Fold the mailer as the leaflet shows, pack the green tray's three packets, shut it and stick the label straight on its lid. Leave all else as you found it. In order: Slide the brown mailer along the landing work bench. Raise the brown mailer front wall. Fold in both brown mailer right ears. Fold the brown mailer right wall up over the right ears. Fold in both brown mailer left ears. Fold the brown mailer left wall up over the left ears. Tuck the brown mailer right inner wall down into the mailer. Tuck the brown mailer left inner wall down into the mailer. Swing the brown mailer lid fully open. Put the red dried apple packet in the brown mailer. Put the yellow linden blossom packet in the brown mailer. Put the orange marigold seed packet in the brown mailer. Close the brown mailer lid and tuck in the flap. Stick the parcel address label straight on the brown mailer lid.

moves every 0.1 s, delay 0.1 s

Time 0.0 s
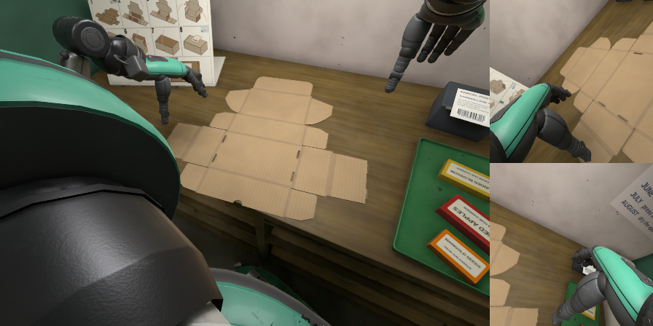C555 R567560340500600500567500574096t515488623i521606624m504606625r487607622l472604602e589527247 L456580350500600499433499426096t515512623i521394624m504394625r487393622l472396602e409582275 E542550

hold
R500496500e498506500 L500496500
R499487499e493510502 L500489500e500491500
R499478499e487508501 L500480500e500483500
R499473499501500499500e483503501 L499474499e499477501
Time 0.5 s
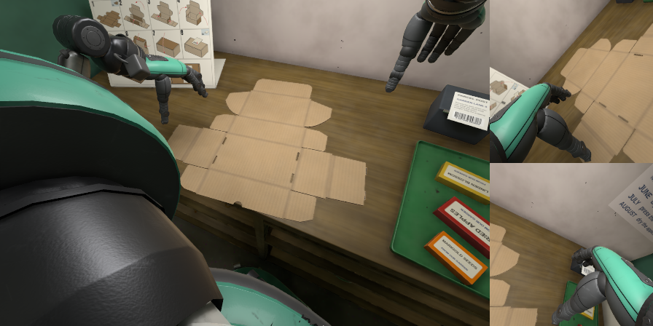C555 R567559340500600500567500574096t515488623i521606624m504606625r487607622l472604602e588532247 L457580351500600499433499426096t515512623i521394624m504394625r487393622l472396602e410584276 E542550

R500474499e482500501 L499473499e498475501
R500478500500500500500e482499501 L500476500500500500500e498476500
R501484501e481499501 L501482501e499478497
R501493501e482506502 L501491501e500486497
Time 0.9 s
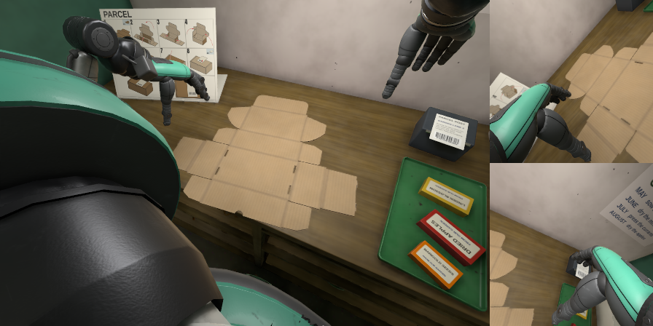C553 R570559343500600500567500574096t515488623i521606624m504606625r487607622l472604602e584542251 L460580354500600500433500426096t515512623i521394624m504394625r487393622l472396602e412584280 E542550

Re488510502
R500503500499500500500
L500499500
R500498501500500500500
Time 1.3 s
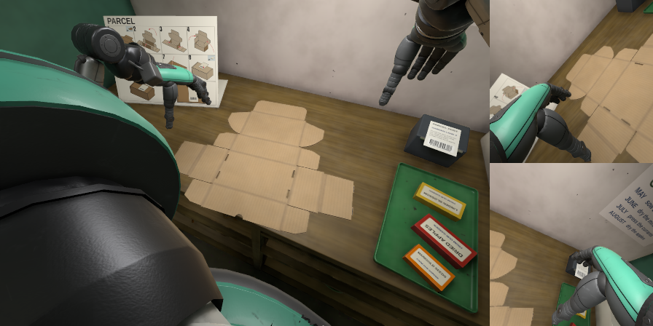C553 R571562344500600499567501574096t515488623i521606624m504606625r487607622l472604602e580549252 L461582355500600499433499426096t515512623i521394624m504394625r487393622l472396602e413584280 E542550

R500498500
B499502502
B496508507
B492516515
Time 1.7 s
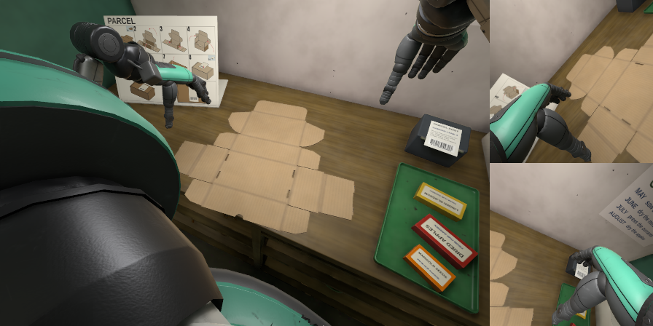C553 R571562344500600499568501574096t515488623i521606624m504606625r487607622l472604602e579548252 L460582355500600499433499426096t515512623i521394624m504394625r487393622l472396602e413585281 E542550

B488524523
B485531529
B482536534
B481539537
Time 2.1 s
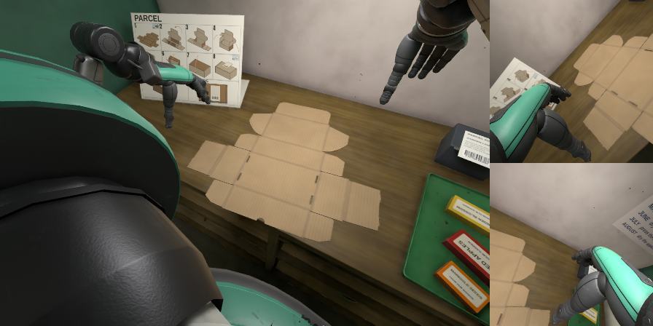C553 R571562344500600499567501574096t515488623i521606624m504606625r487607622l472604602e582548250 L460582355500600499433499426096t515512623i521394624m504394625r487393622l472396602e415585281 E542550

B480540539
B480540538
B480539537
B482536534
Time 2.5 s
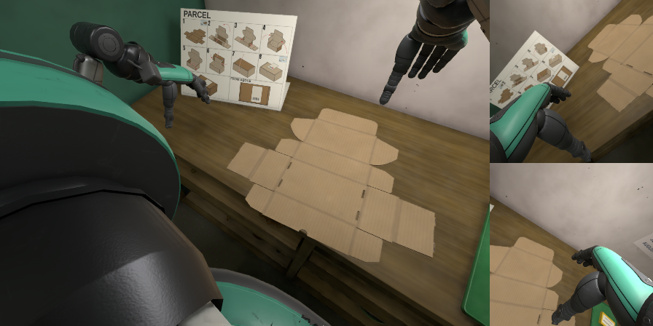C553 R571562344500600499567501574096t515488623i521606624m504606625r487607622l472604602e582548250 L461582355500600499433500426096t515512623i521394624m504394625r487393622l472396602e416585280 E542550

B485531530
B488524523
B492516516
B496508508
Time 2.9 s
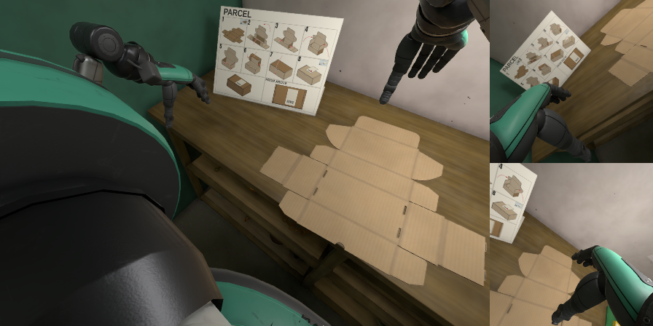C553 R571562344500600499567500574096t515488623i521606624m504606625r487607622l472604602e581548252 L461582355500600499433500426096t515512623i521394624m504394625r487393622l472396602e414585280 E542550

hold
hold
hold
R499500500
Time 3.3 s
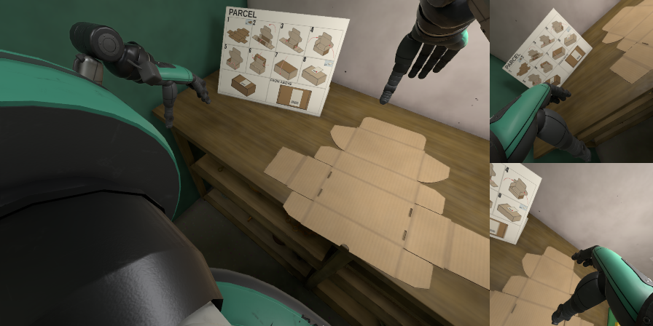C553 R571562344500600499568501574096t515488623i521606624m504606625r487607622l472604602e579548252 L460582355500600499433500426096t515512623i521394624m504394625r487393622l472396602e412585280 E542550

hold
hold
hold
hold
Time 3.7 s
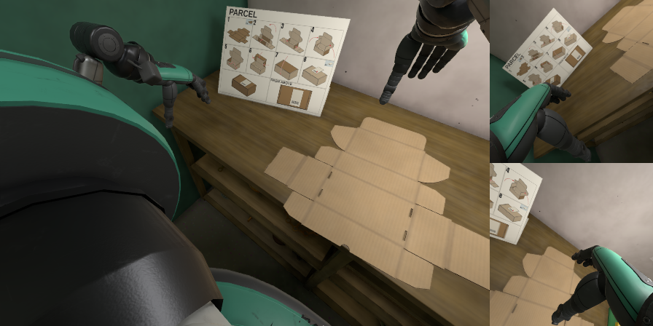C553 R571562344500600499567500574096t515488623i521606624m504606625r487607622l472604602e580548252 L461582355500600499433500426096t515512623i521394624m504394625r487393622l472396602e413585280 E542550

E496500
E476500
E445501
E410501
